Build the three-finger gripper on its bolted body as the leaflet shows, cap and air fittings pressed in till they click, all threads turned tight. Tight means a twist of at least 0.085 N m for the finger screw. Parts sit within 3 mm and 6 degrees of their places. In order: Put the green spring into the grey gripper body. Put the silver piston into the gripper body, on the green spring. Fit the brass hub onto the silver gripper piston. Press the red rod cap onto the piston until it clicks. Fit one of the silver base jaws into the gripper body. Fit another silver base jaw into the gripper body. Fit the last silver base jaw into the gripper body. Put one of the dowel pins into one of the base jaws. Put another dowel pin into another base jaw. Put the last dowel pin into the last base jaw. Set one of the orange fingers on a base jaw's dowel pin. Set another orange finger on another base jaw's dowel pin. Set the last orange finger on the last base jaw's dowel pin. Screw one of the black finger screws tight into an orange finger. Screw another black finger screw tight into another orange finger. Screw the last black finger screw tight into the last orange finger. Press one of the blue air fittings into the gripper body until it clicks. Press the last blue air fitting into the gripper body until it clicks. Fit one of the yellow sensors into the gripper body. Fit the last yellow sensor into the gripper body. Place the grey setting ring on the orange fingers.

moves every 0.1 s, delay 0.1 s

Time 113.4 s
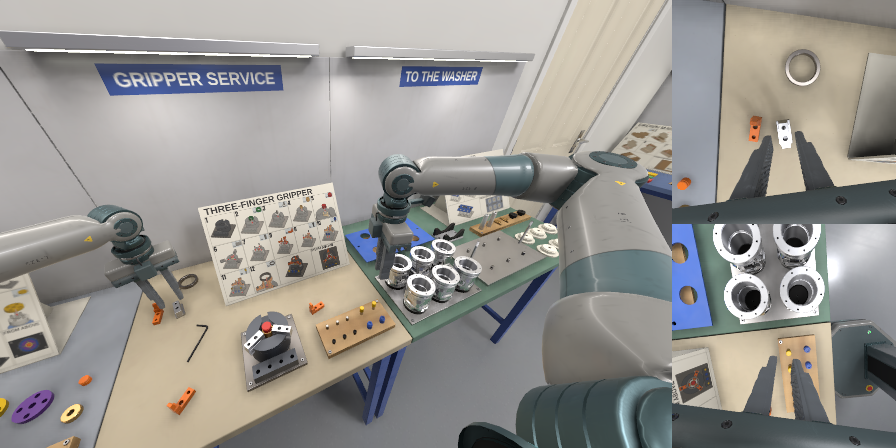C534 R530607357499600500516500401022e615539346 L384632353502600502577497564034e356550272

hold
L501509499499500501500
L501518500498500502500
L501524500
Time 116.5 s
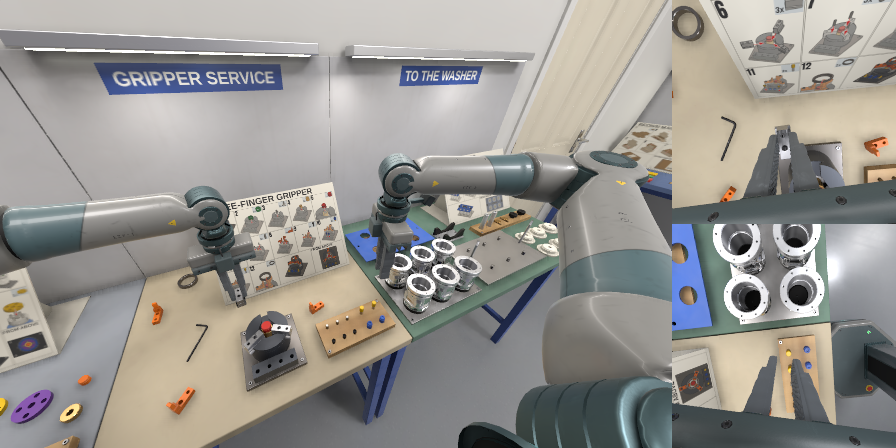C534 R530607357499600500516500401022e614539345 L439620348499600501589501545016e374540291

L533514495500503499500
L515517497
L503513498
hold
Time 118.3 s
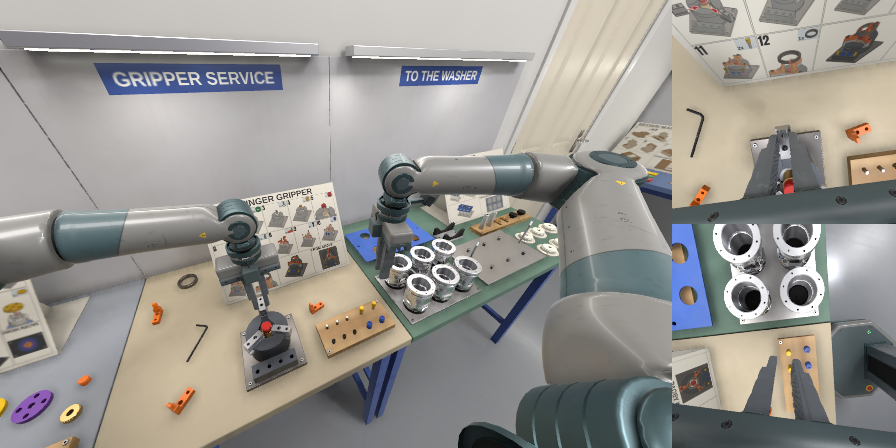C534 R530607357499600500516500401022e614539345 L450626346500600501591500542016e382543297

L502501494
L503500492
L503499490
L503500491
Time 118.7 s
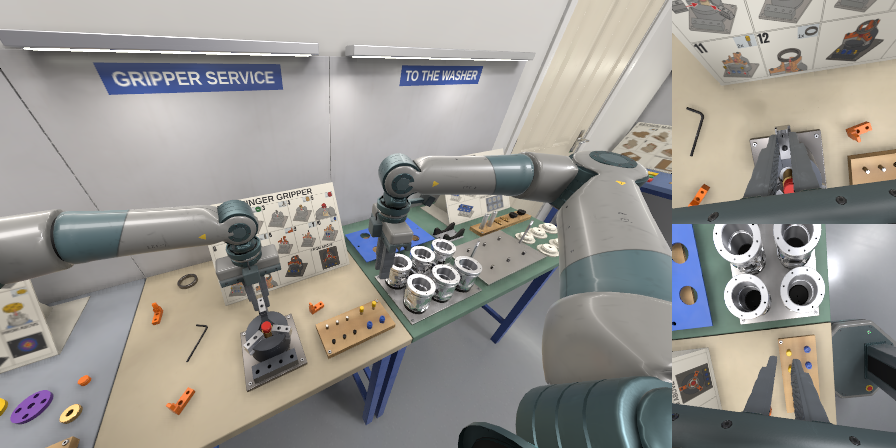C534 R530607357499600500516500401022e614539345 L451626345499600501591500542016e382543297

L502499493
L502499493
L502499493
L502499493
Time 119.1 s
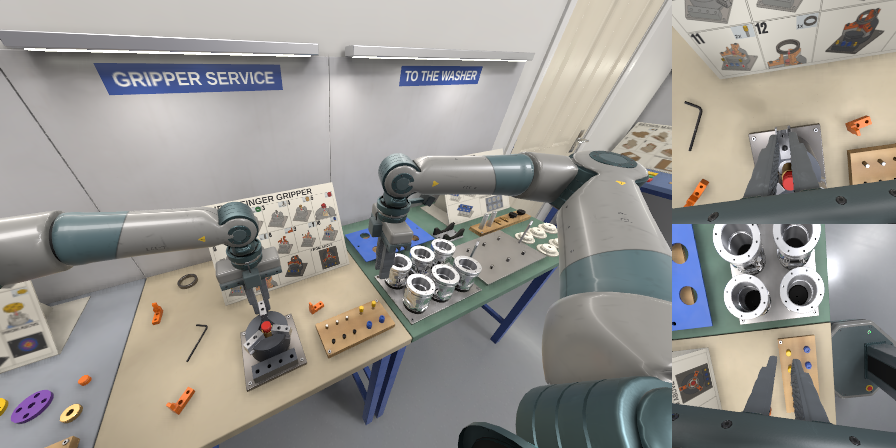C534 R530607357499600500516500401022e614539346 L452626343500600501591500542016e382543297

L502499493
L503500493
L503500493
L502500493
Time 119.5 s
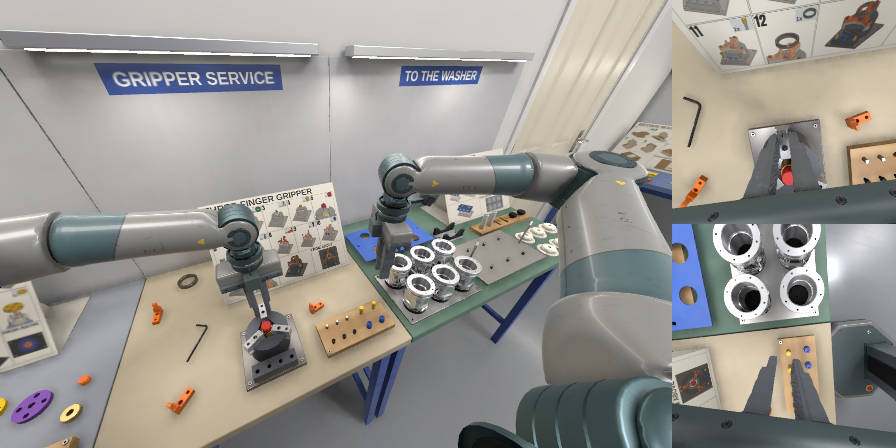C534 R530607357499600500516500401022e614539346 L453626341500600501591500542016e381543297

L502500492
L503500492
L503500493
L502500495
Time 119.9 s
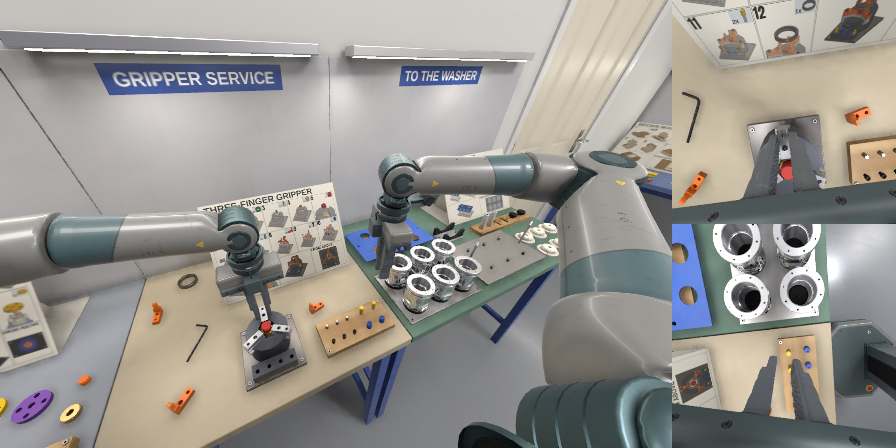C534 R530607357499600500516500401022e614539346 L454626339500600501591500542016e381543297

hold
hold
hold
L500499499
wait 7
L500499499500500500518
R498500498 L499497498
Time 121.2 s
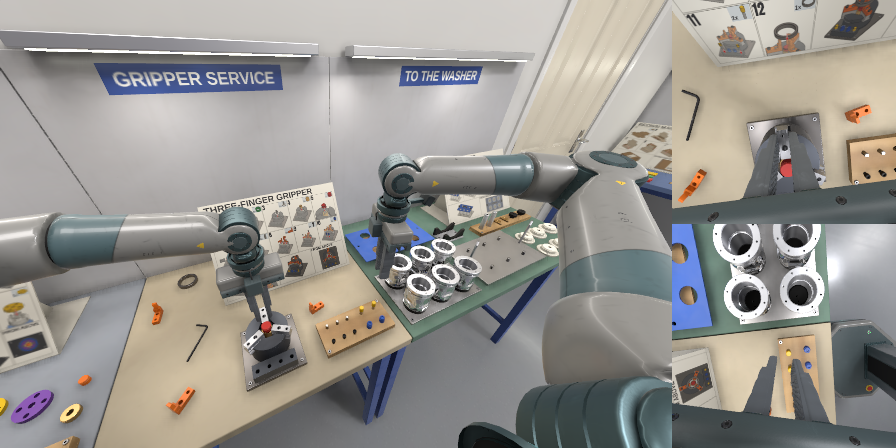C534 R530607357499600500516500401022e614539346 L454626338499600501591500542016e381543297

R488505492 L498488497
R476512486 L494476494
R463523479 L482467486500501499500
R457533476 L469465476
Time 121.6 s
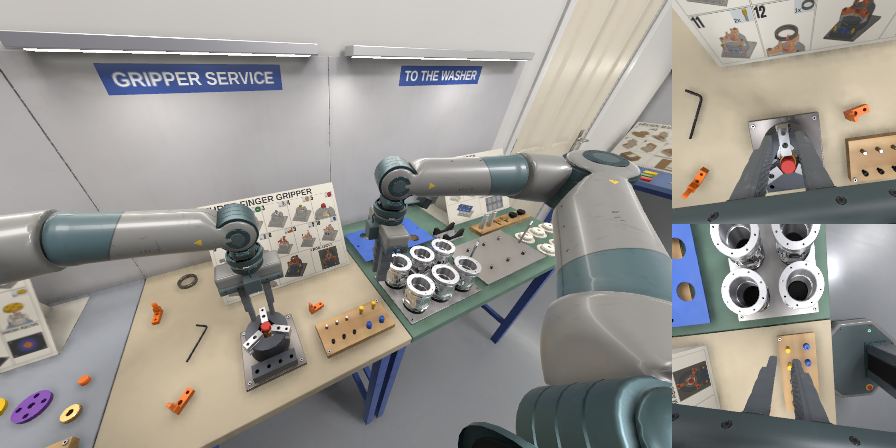C534 R526608355499600500516500401022e611539347 L453623338499600501591500542034e380541296

R456543475e451512527 L457469469500501500500
R460548477e453518524 L452475464500501500500
R471551482 L449480463500502500500e458489453
R481550487 L448483461
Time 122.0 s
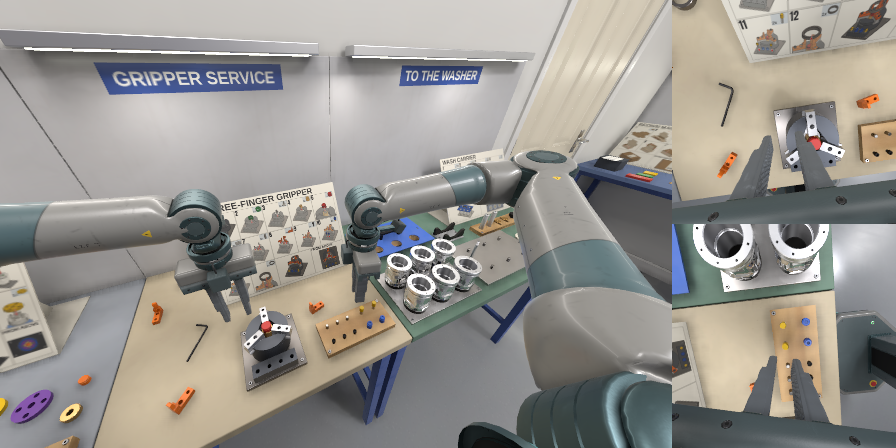C534 R513621348500600500516500401022e596542357 L442612329500600501591500541034e369534285

R490541493 L448486461
R495531496 L448489461499502501500
R498516499 L448491461e464501442
R500507499501500500500 L447492461e467503440
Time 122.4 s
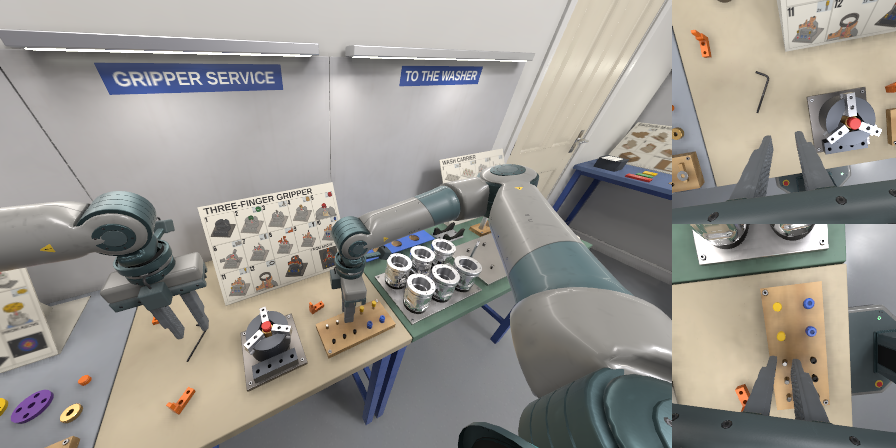C534 R508637345500600500516500401022e589550360 L424607317500600501592499539034e355533267

L447494460499501500500e469506436
L447496461e473509436
L450499463500502500500e479510439
L454501467
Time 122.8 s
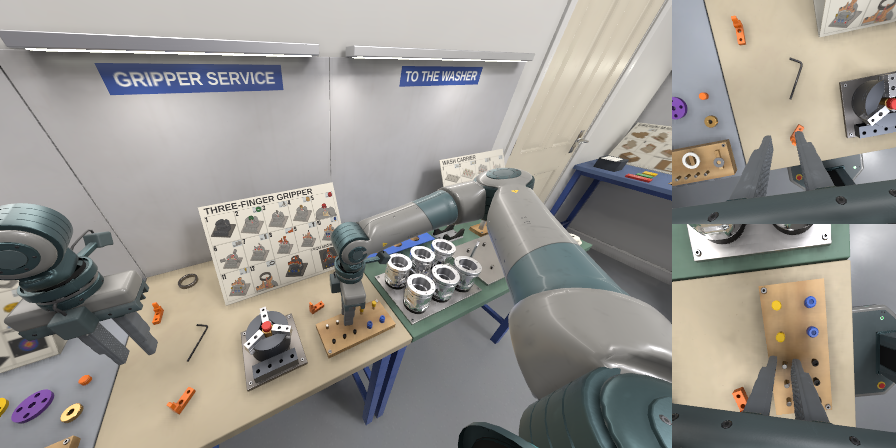C534 R508639345500600501516501401022e589552361 L406605304500600501593499537034e344535245

L464503474
L474503480
L486503488499500501500
L494501494
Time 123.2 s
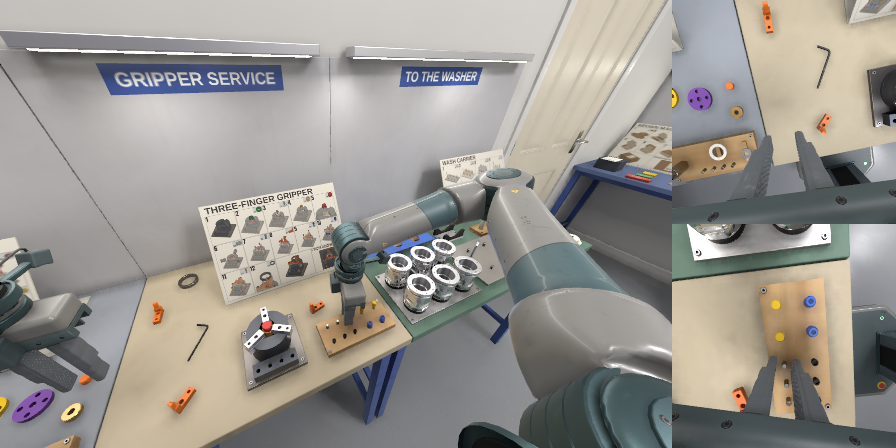C534 R508639345500600501516501401022e589552361 L393606294501600502593499536034e339538227

hold
hold
hold
hold
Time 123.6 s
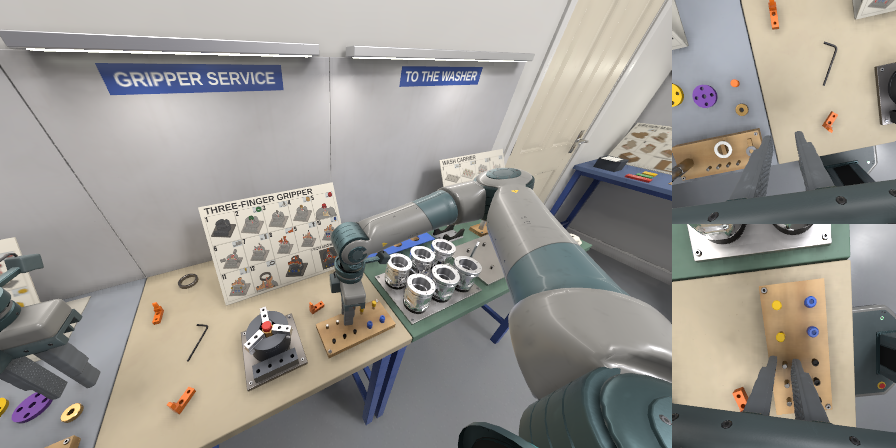C534 R508639345500600501516501401022e589552361 L391607293500600501593500536034e338539226

hold
L502499500
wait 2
L501499500
hold
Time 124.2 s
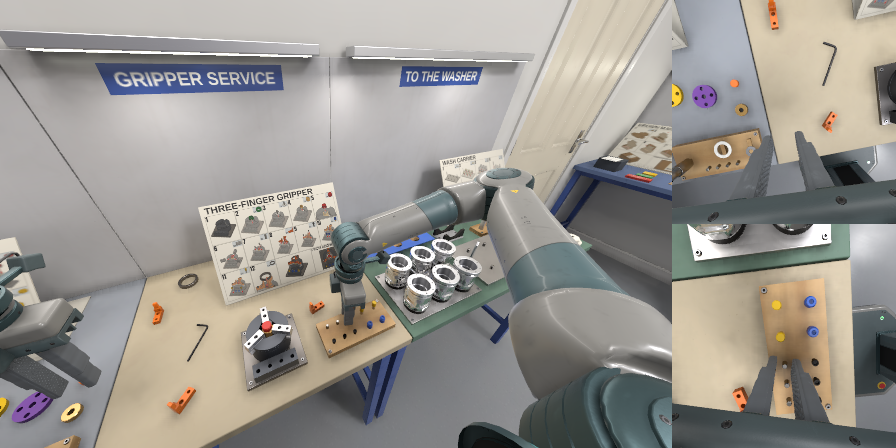C534 R508639345500600501516501401022e589552361 L391607293500600501593500536034e339539226

hold
R500499499500500500478
L501499499
hold
R501498499
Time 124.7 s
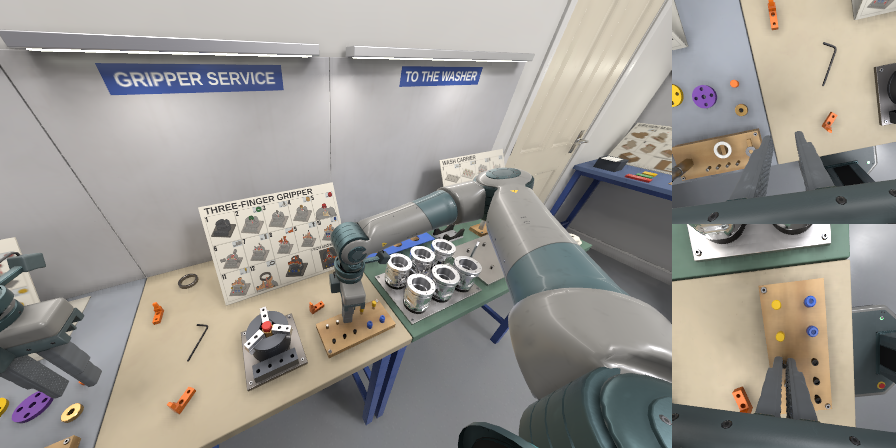C534 R507639345500600501516501401007e589552361 L391607293500600501593500536034e339539226

R501491499
R499482498
R492471495
R482464492
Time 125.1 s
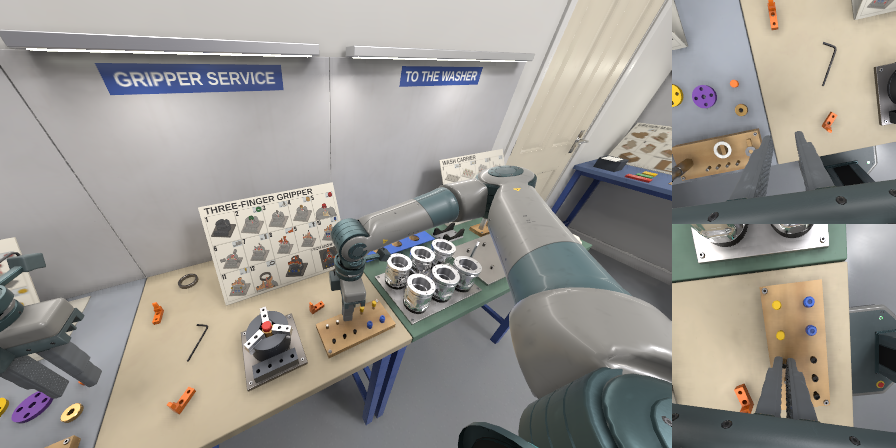C534 R507635344500600501516501401007e589550361 L391607293500600501593500536034e338539226

R468462487
R457466483e450476511
R450471480
R446475479
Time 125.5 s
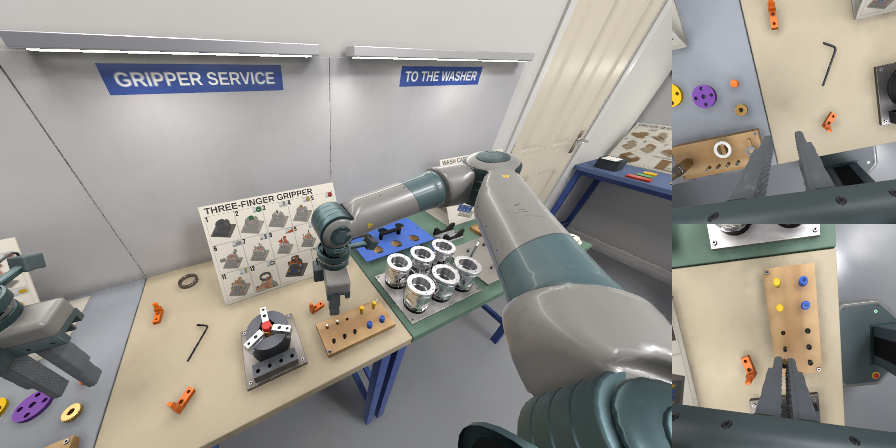C534 R496623340500600501516501401007e579543363 L391606293500600501593500536034e338539226

R444479478
R444483478
R448489479
R454495482e448496499
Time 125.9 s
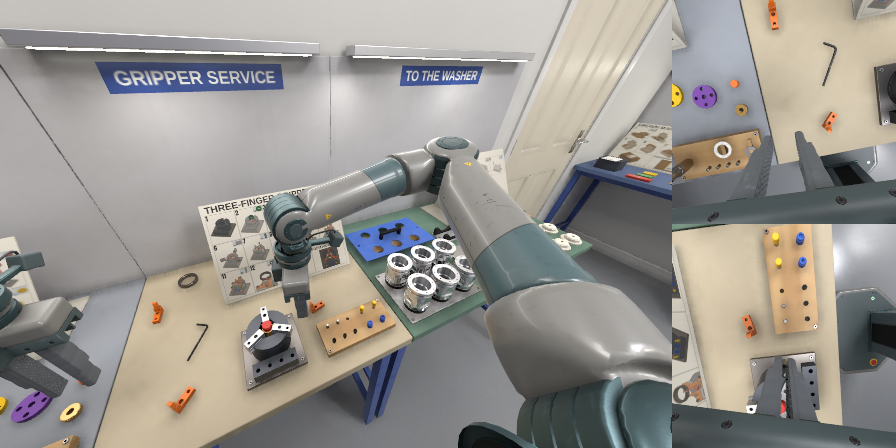C534 R478616333501600501516501401007e557537365 L391606293500600501593500536034e339538226

R467502487e464500499
R480507492
R492507496
hold
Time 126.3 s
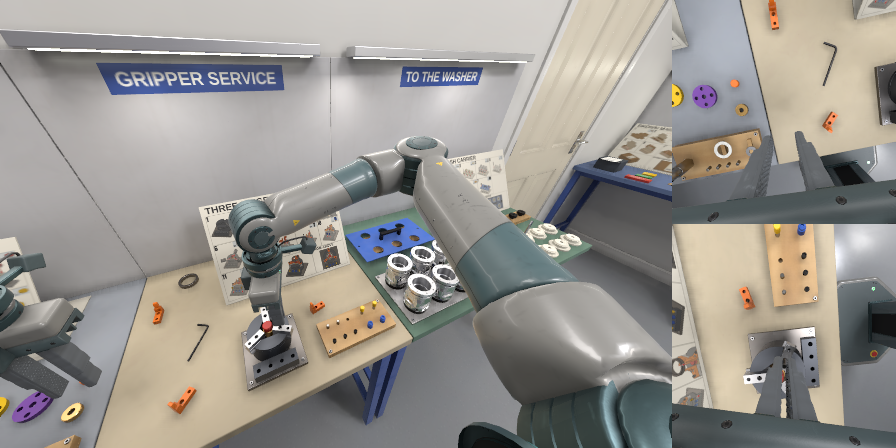C534 R467618329501600501516501401007e543537365 L391607293500600501593500536034e339539226

hold
hold
hold
R501500499
R501502499
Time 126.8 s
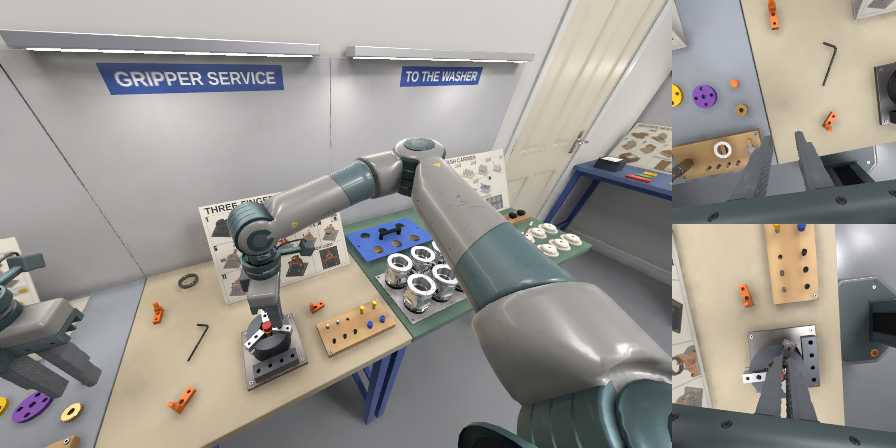C534 R466618329500600501516501401007e542538365 L391607293500600501593500536034e339539226

R501504499
R501505499
R502505499
R502505499
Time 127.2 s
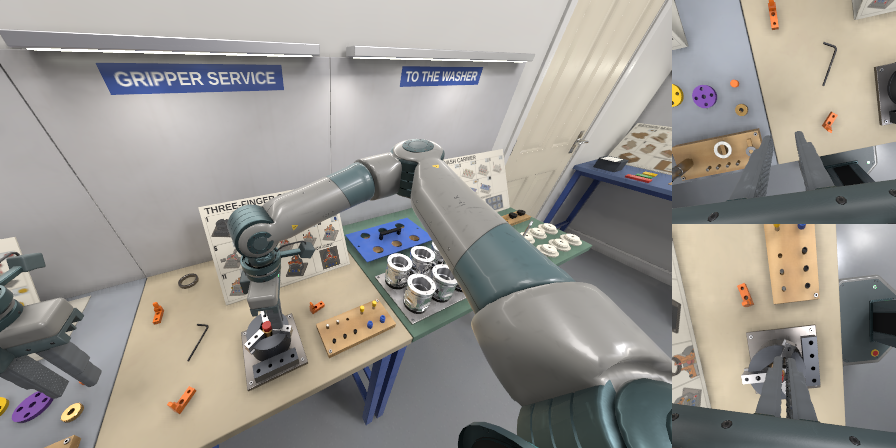C534 R466619329500600501516501401007e541538365 L391607293500600501593500536034e339539226

R502505499
R501506499
R501508500
R501505500
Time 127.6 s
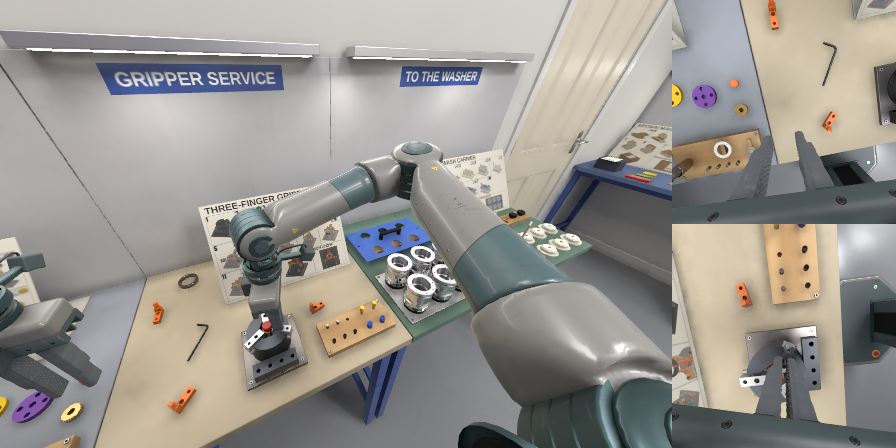C534 R466621329500600501516501401007e541540365 L391607293500600501593500536034e339539226

R501503500
R501501499
hold
hold
R501500499500500500513
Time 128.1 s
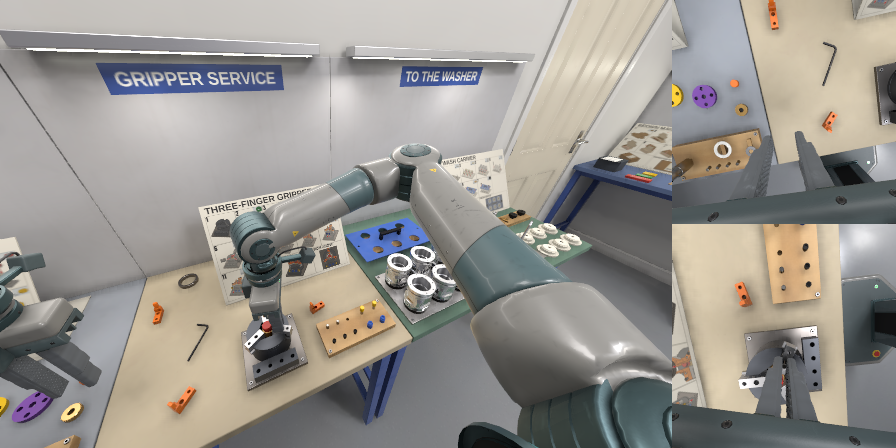C534 R466623329500600501516501401007e541541365 L391606293500600501593500536034e339539226

hold
hold
hold
R505494501500499500500
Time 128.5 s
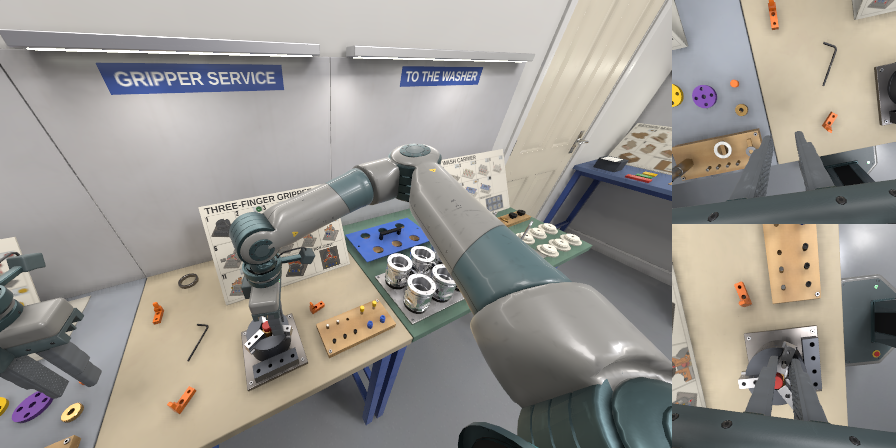C534 R466623329500600501516501401020e541541365 L391607293500600501593500536034e339539226

R511485503500497500500
R525484508500495500500
R542493514500491501500
R556509518499488500500e563509502
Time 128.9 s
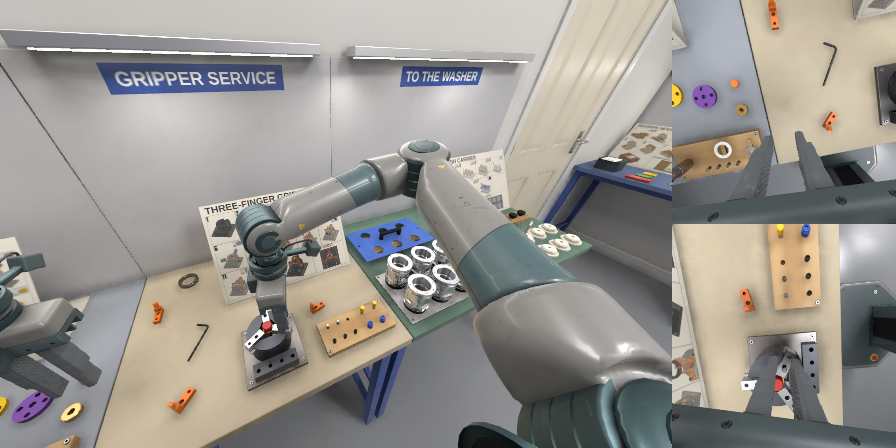C534 R471619330500600501520501402020e545539366 L392607293500600501593500536034e339539226

R561523519499486500500e567518500
R554534517500486500500e558523498
R542541513500488500500e544527497
R528541508500491499500
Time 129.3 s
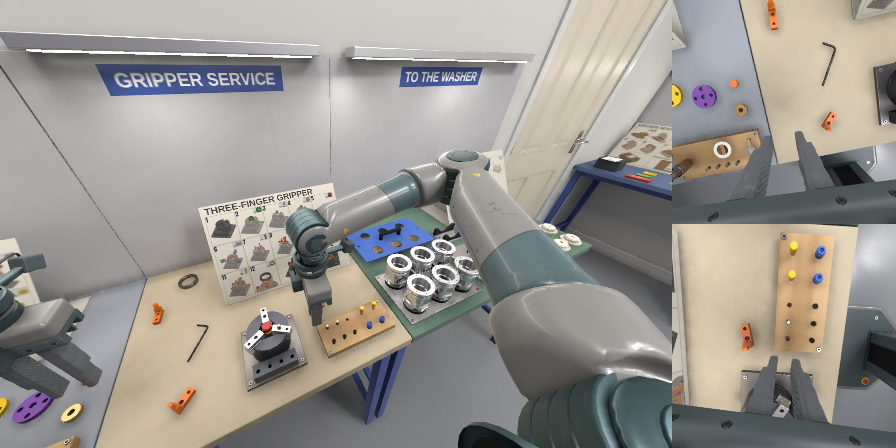C534 R489628337499600500535500406020e565544366 L391607293500600501593500536034e338539226

R515534504500494499500
R506523502
R502512500
hold
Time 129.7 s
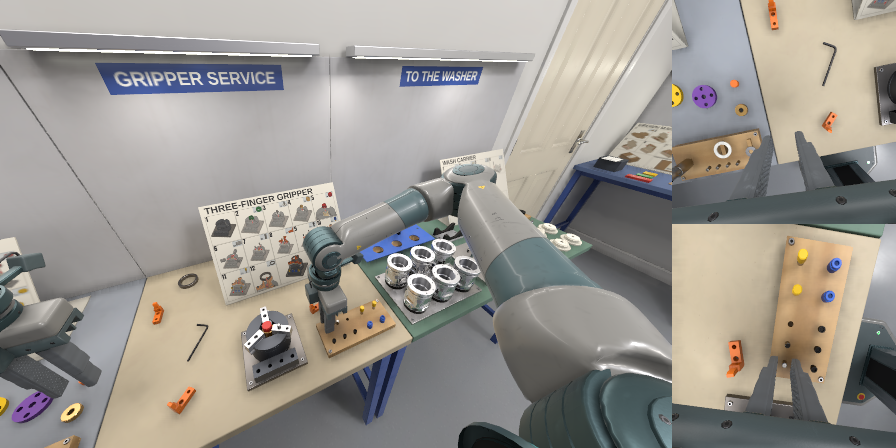C534 R494638338500600500542500409020e572551365 L391607293500600501593500536034e339539226

hold
hold
R501499499500500500480
hold
hold
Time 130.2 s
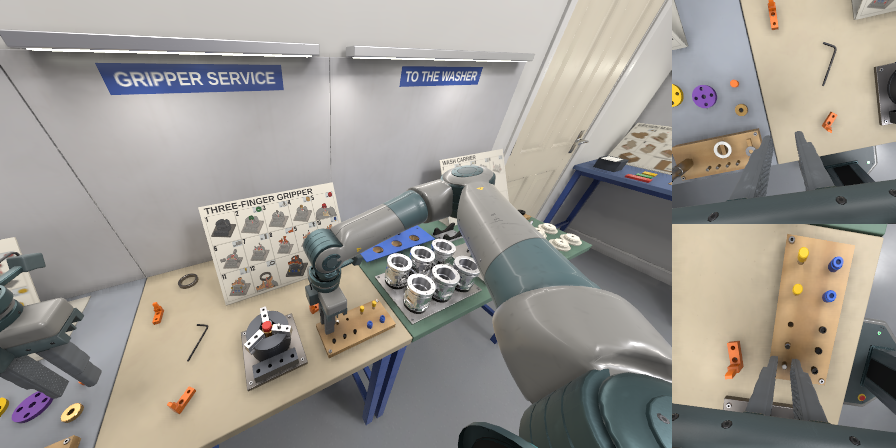C534 R494639338500600500542500409008e572552365 L391607293500600501593500536034e339539226

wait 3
R501495499
R501486499
R496474497500499500500
R489462495500497500500
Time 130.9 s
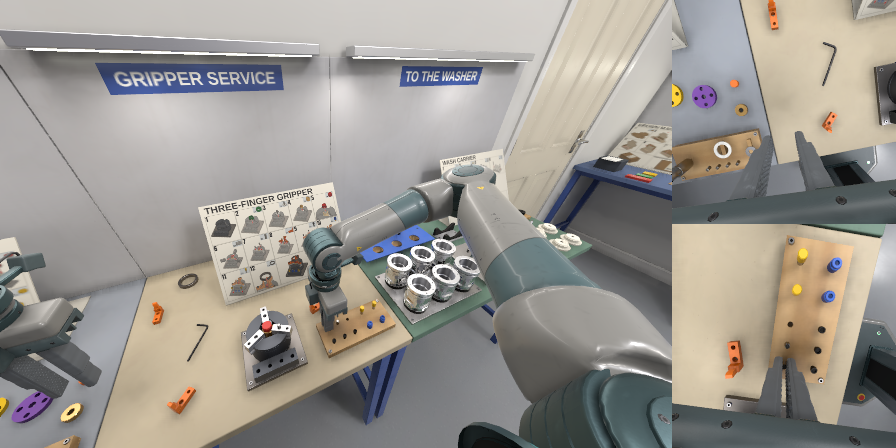C534 R494637338500600500542500409007e573551365 L391607293500600501593500536034e339539226

R478457490500494500500e476473502
R466456487500492500500e461471502
R455461482500491500500e449472502
R448467480500490500500
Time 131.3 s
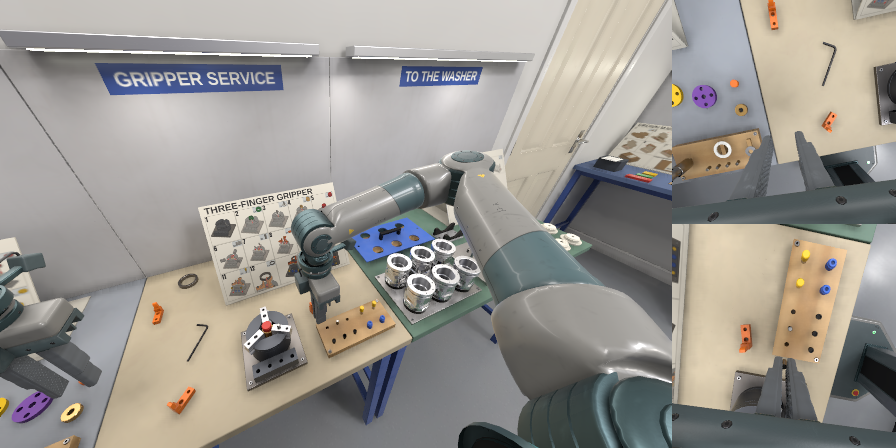C534 R488624336500600500547500412007e566543365 L391606293500600501593500536034e338539226

R444474478500490500500
R442480477500490500500
R444488478500491501500
R449499480500492501500e444500492
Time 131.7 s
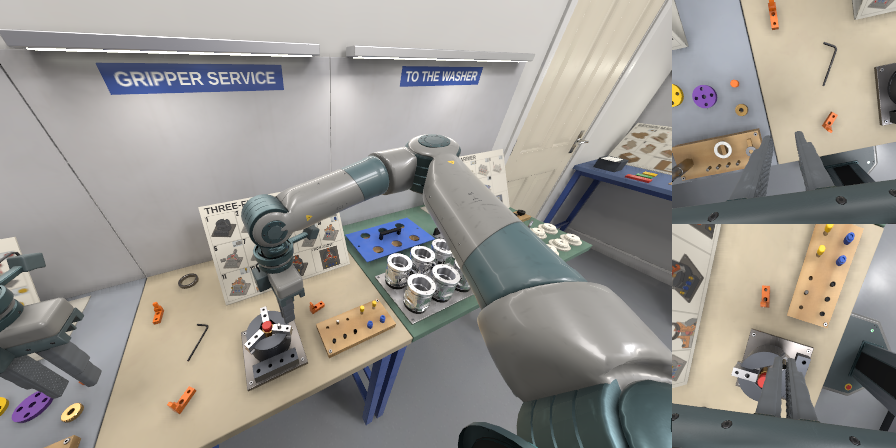C534 R470615329501600500556500417007e545536365 L391607293500600501593500536034e339539226

R461508484500494501500
R476514490500496501500
R490514495
hold
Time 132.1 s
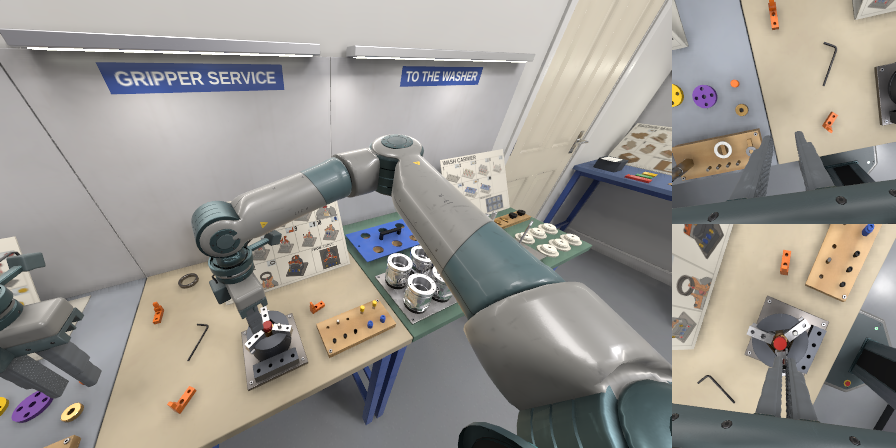C534 R455616324501600500563500422007e529536363 L392606293500600501593500536034e339539226

hold
R501500499
hold
hold
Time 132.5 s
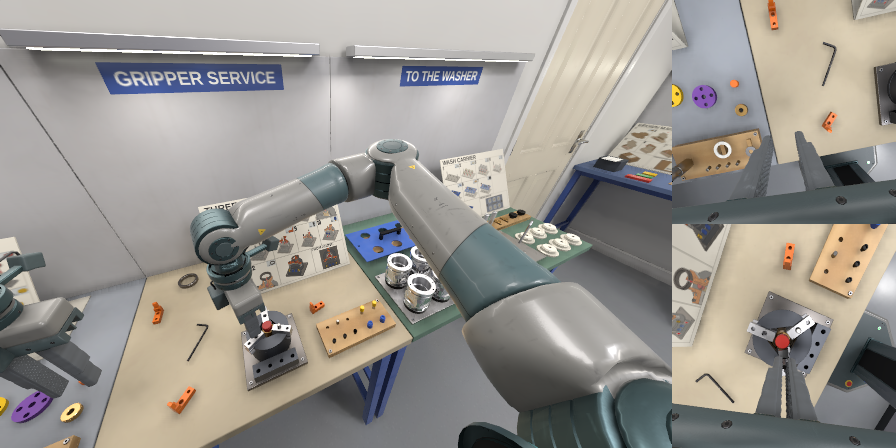C534 R454618323500600500563500423007e528538363 L391606293500600501593500536034e339539226

hold
R502501499
R502503499
R502504499
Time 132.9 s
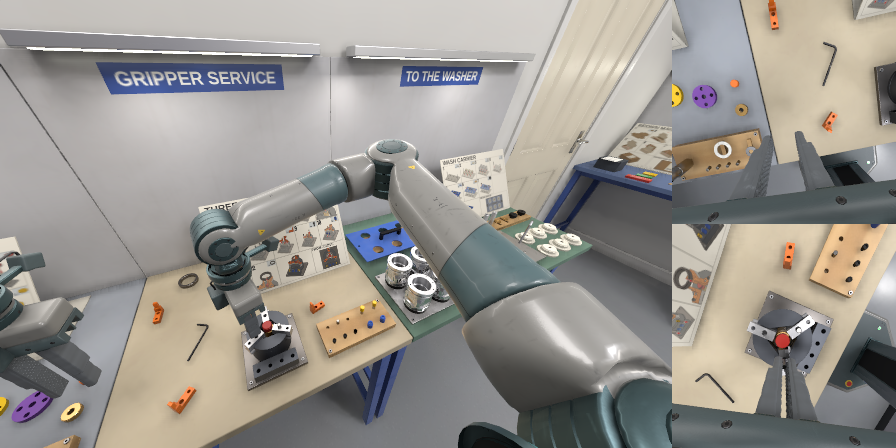C534 R454618323500600500563500423007e528538363 L391606293500600501593500536034e339539226

R501505499
R501504500
R501505500
R501505500
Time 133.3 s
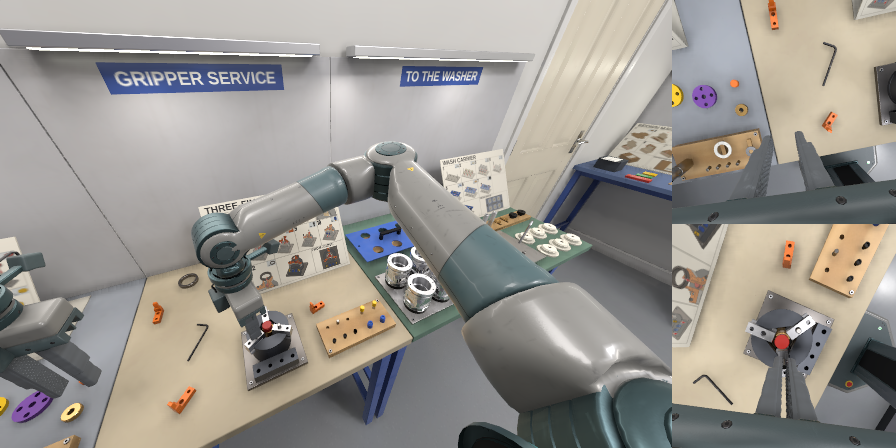C534 R454620323500600500563500423007e528539363 L391606293500600501593500536034e339539226

R501505499
R501504499
R501504499
R501503499
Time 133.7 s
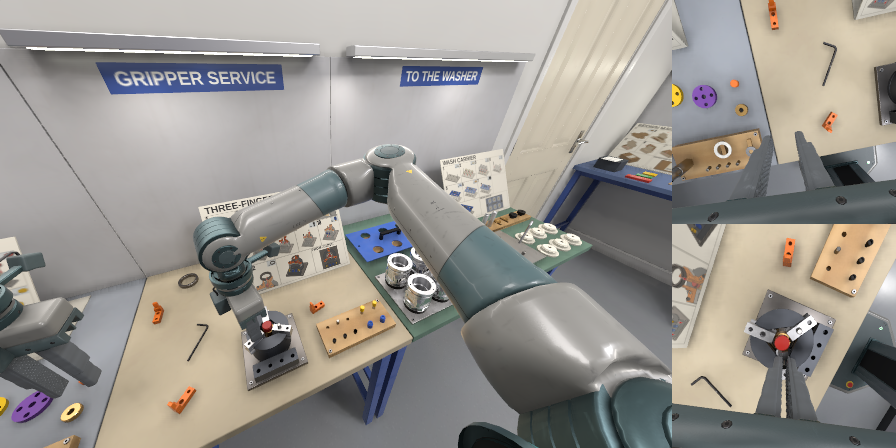C534 R454622323500600500563500423007e528540363 L391606293500600501593500536034e339539226

hold
hold
R501500500500500500514
hold
hold
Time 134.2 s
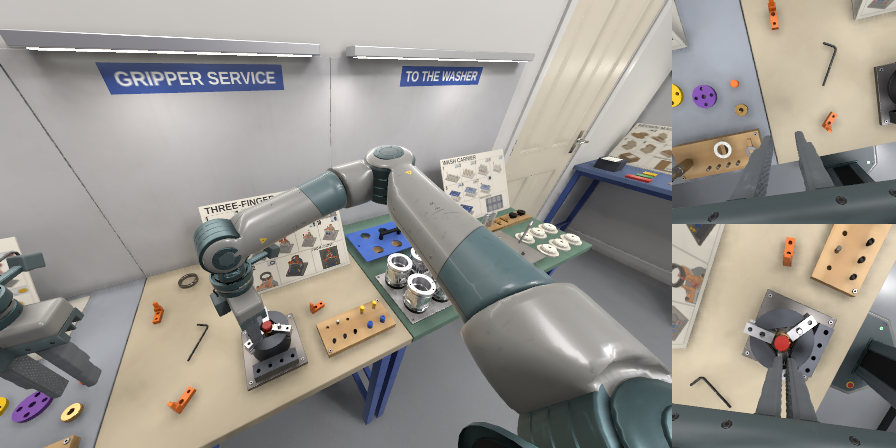C534 R454623323500600500563500423015e527541363 L391606293500600501593500536034e339539226

hold
R503498499
R507489501500499500500
R514481504500498500500
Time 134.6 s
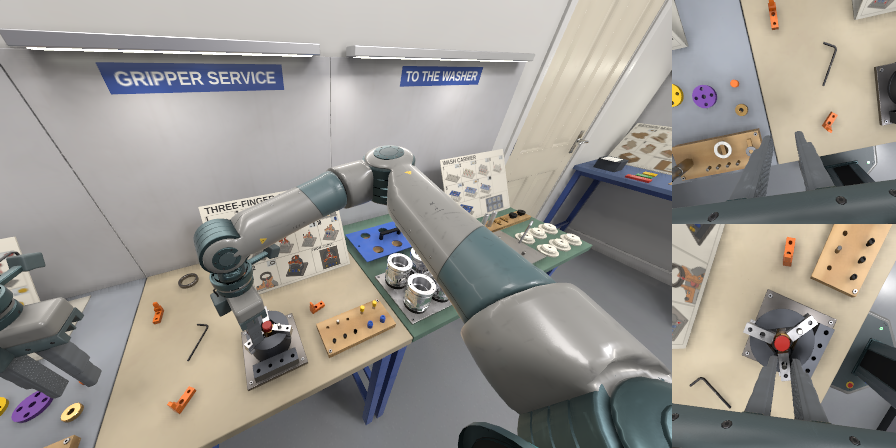C534 R454623323500600500563500423021e527541363 L391606293500600501593500536034e339539226

R531480511500496500500
R547487518500494500500
R559498522500492500500e563500508
R563505523500491500500e569504506
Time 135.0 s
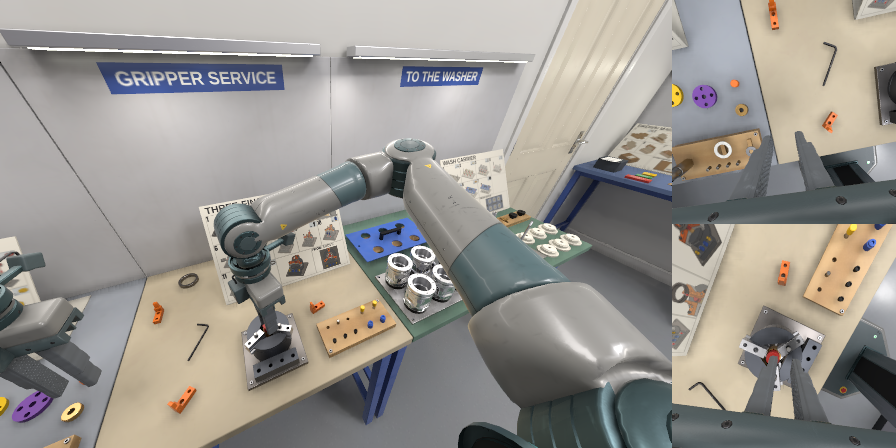C534 R464617327500600500567500426021e537538365 L392606293500600501593500536034e339539226

R563512523500490500500e568509502
R561516522500490500500e568514499
R559522522500491499500e568518497
R556527521500491499500e563520494
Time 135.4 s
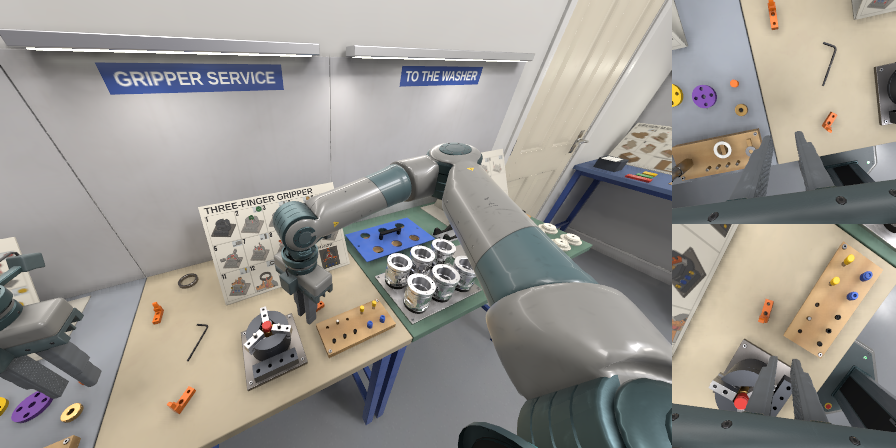C534 R485622335499600500575501434021e560540366 L391606293500600501593500536034e339539226

R547534517500492499500e550523493
R535538512500494499500e534525494
R520534507500496500500e518522496
R509526503
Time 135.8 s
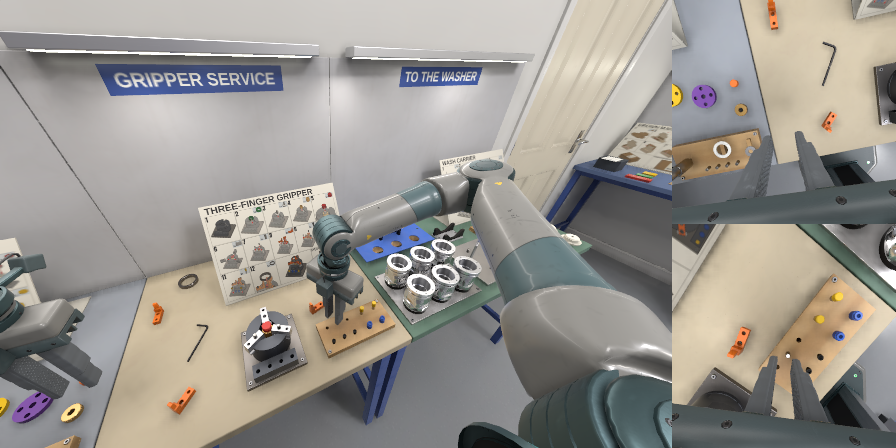C534 R499633341500600500581500441021e579548363 L391607293500600501593500536034e338539226

R503515500
R501507499
hold
hold
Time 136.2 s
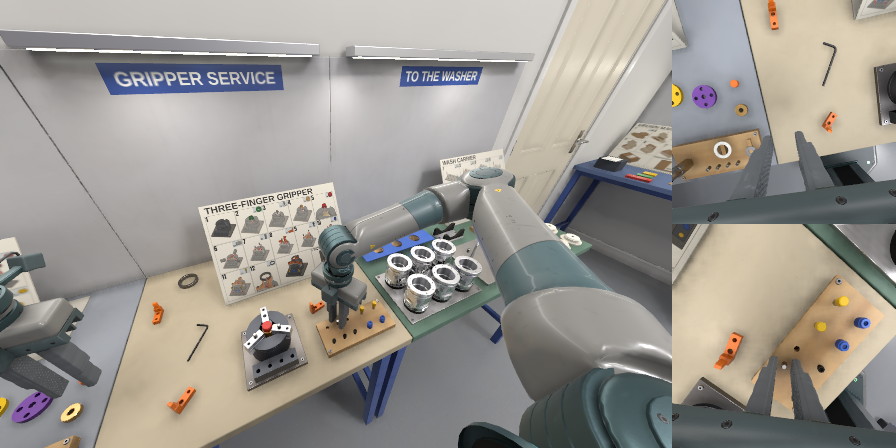C534 R501639342500600500581500442021e581552363 L391606293500600501593500536034e339539226

R500499499501500500480
R501499499
hold
hold
R501498499
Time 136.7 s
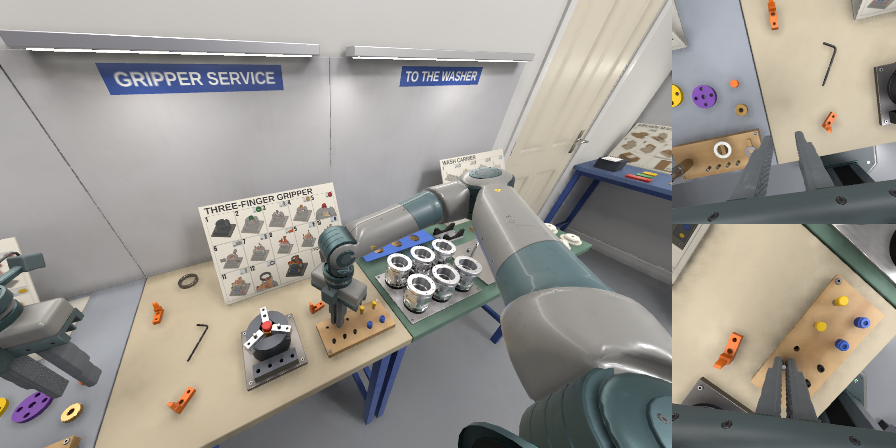C534 R501639341500600501582501442007e581552363 L391607293500600501593500536034e339539226

R501491499
R499481499500499500500
R491470498500493500500
R481464497500487500500
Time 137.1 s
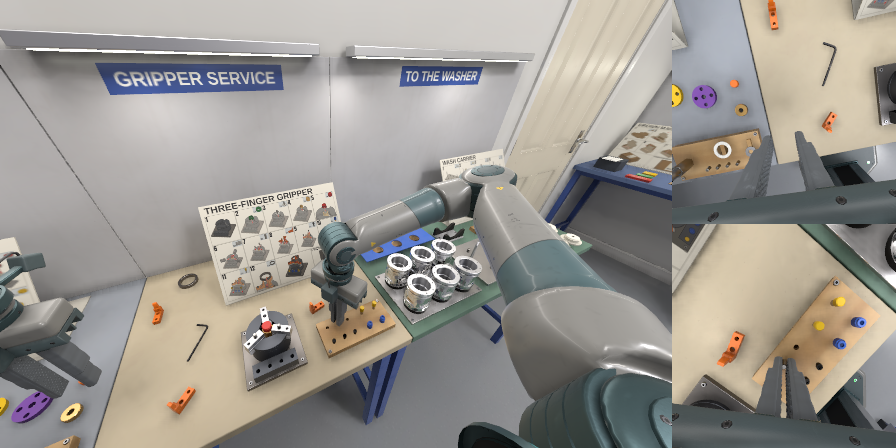C534 R501635341500600501582501443007e581551363 L391607293500600501593500536034e339539226

R469465496500482499500
R461469496500479499500e458478507
R457475495500478500500e455482506
R456479495500477500500
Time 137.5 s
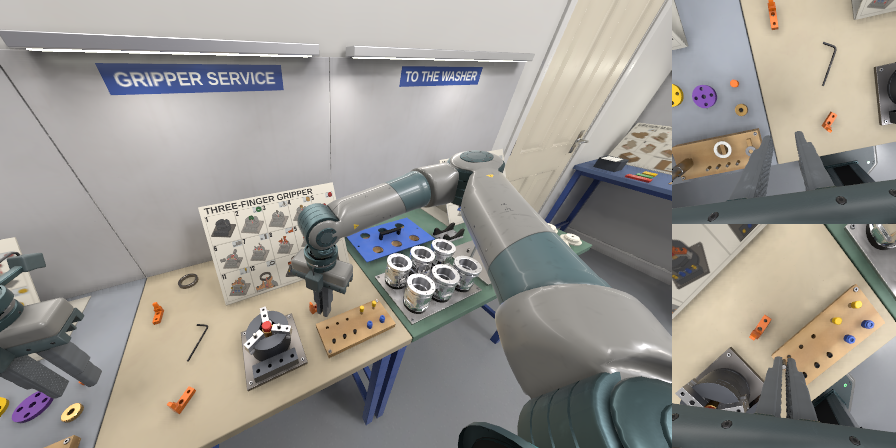C534 R490624340500600501592500461007e572544365 L391607293500600501593500536034e339539226

R456482494500477501500
R456485494500477500500
R454487494500478501500
R453489494500478500500
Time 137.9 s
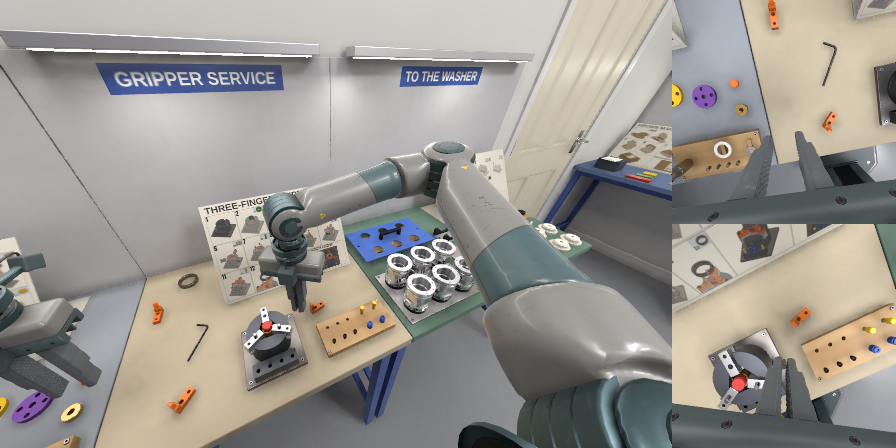C534 R475618339500600500599500487007e557539366 L391607293500600501593500536034e339539226

R452492495500479500500e452497497
R455496495500481500500e453498495
R465502496500486501500
R478507497500491501500
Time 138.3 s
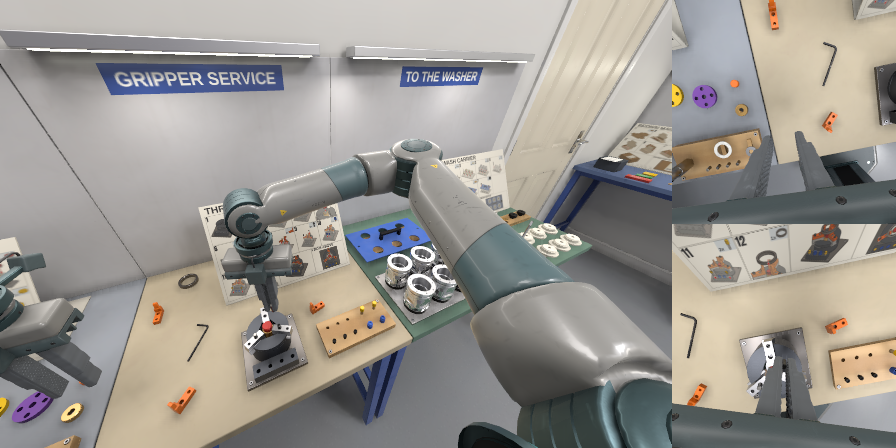C534 R459616337501600500599499511007e540538365 L391607293500600501593500536034e339539226

R491507498
hold
hold
hold
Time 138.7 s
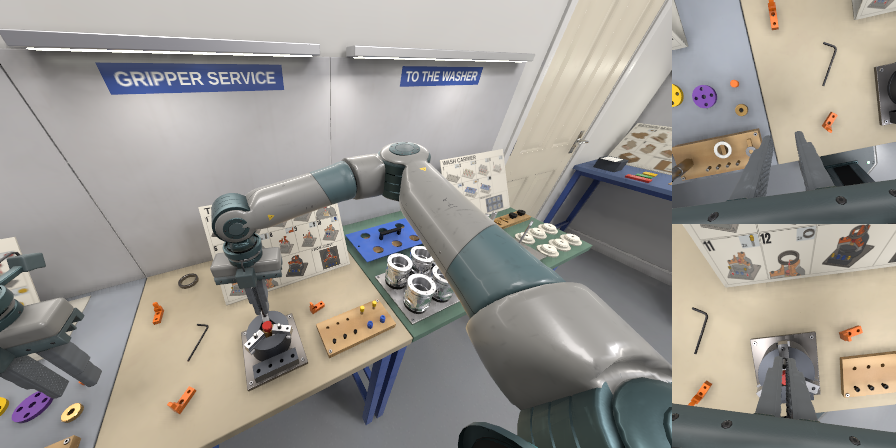C534 R455618337500600500599500516007e535540364 L392606293500600501593500536034e339539226

hold
R501500500
R502502499
R502504499
R502504499
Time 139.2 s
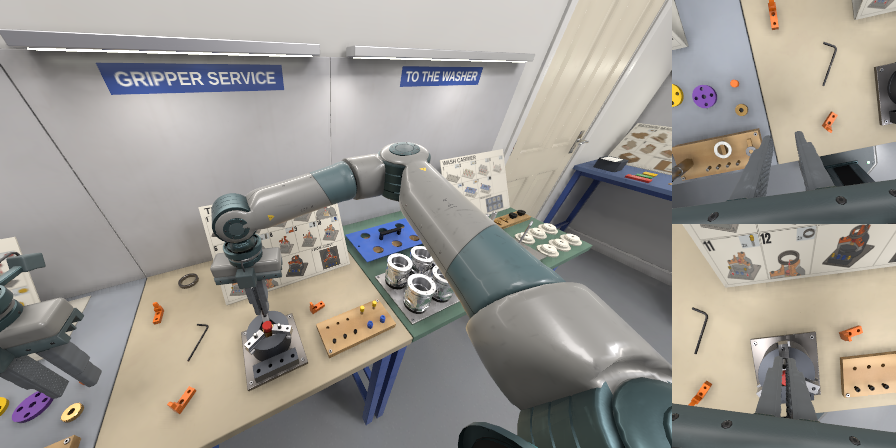C534 R455618337500600500599500516007e535540364 L391607293500600501593500536034e339539226

R502504500
R501504500
R501505500
R501505499
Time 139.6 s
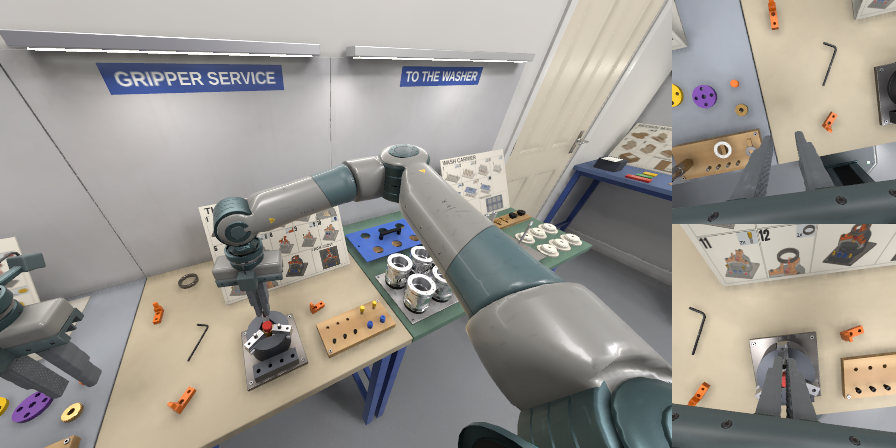C534 R455620337500600500599500516007e535541364 L391607293500600501593500536034e339539226

R501505499
R501505499
R501504499
hold
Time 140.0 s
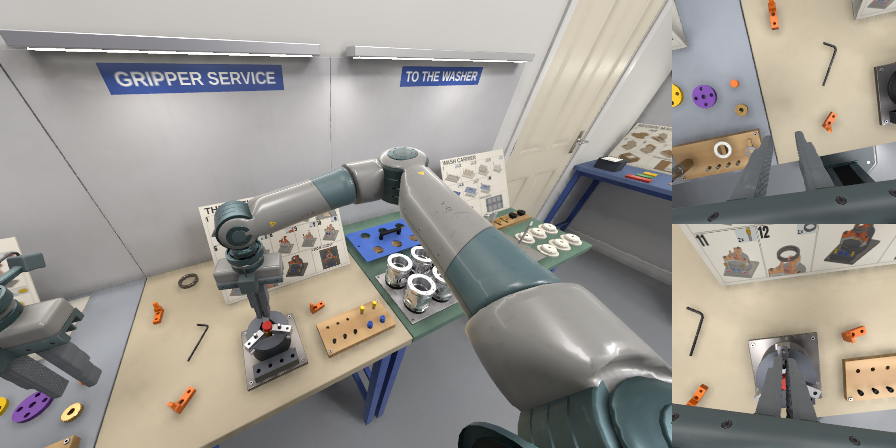C534 R455622337500600500599500516007e535542365 L391607293500600501593500536034e339539226

hold
hold
R502500500500500500527 L497501512
R502498500 L493504525
R505487501500502500500 L487509541e506501530
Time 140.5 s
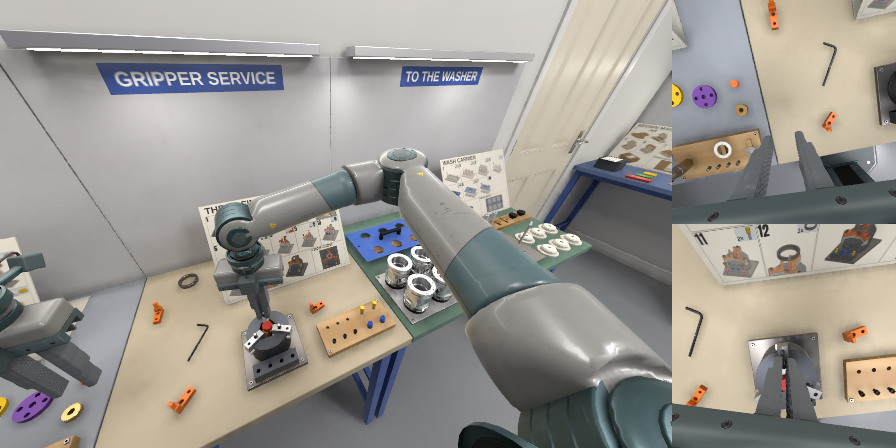C534 R455623337500600500599500516009e534543365 L391607294500600501593500536034e339539227

R511475503500506501500 L484513550
R528466507500512501500 L482516555
R545467510500518500500 L482518556
R556472513500522500500 L483520557
